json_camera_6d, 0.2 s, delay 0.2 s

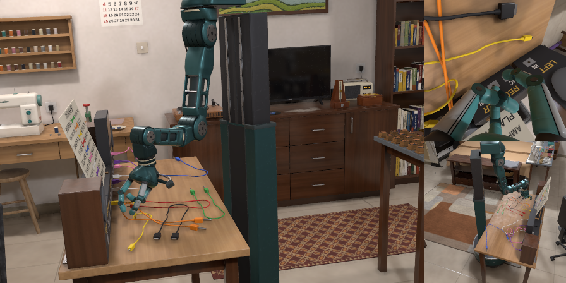R -260 221 1548, -33 92 -22, -57 -38 -73, 35, tips 0 29 107, 21 12 152, -20 12 152. Base. Camera 628, -5 -97 -23
{"arm": {"position": [-0.260, 0.221, 1.548], "rotation": [0.753, 0.117, -0.647, -0.567, -0.384, -0.729], "gripper": 0.035, "thumb": [0.000, 0.029, 0.107], "index": [0.021, 0.012, 0.152], "middle": [-0.020, 0.012, 0.152]}, "base": [0.000, 0.000, 0.000]}

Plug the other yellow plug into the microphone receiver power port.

{"arm": {"position": [-0.240, 0.265, 1.454], "rotation": [0.952, 0.022, -0.306, -0.278, -0.364, -0.889], "gripper": 0.035, "thumb": [0.000, 0.029, 0.106], "index": [0.021, 0.012, 0.152], "middle": [-0.020, 0.012, 0.152]}, "base": [0.000, 0.000, 0.000]}
